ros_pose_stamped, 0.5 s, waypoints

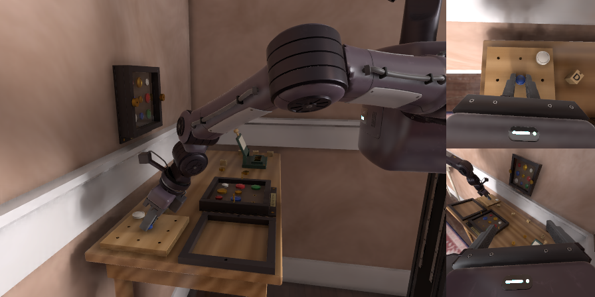R 334 -381 350, 80 48 -36, 59 -74 31, 110. L 662 167 33, 54 -4 -84, -9 -100 -1, 20. Base. Camera 368 771 383, 17 -95 -25, -98 -17 0
right_pose: {position: {x: 0.3341, y: -0.3812, z: 0.3502}, orientation: {x: -0.744, y: -0.353, z: -0.563, w: 0.058}}
right_gripper: {position: 0.1100}
left_pose: {position: {x: 0.6622, y: 0.1671, z: 0.0332}, orientation: {x: 0.957, y: -0.044, z: 0.285, w: 0.010}}
left_gripper: {position: 0.0204}
base: {forward: 0.0000, left: 0.0000, turn_left: 0.000}

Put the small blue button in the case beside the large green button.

right_pose: {position: {x: 0.3344, y: -0.3812, z: 0.3509}, orientation: {x: -0.744, y: -0.354, z: -0.564, w: 0.057}}
left_pose: {position: {x: 0.6461, y: 0.1439, z: 0.0932}, orientation: {x: 0.957, y: -0.044, z: 0.285, w: 0.010}}
left_gripper: {position: 0.0002}
base: {forward: -0.0001, left: 0.0010, turn_left: 0.000}
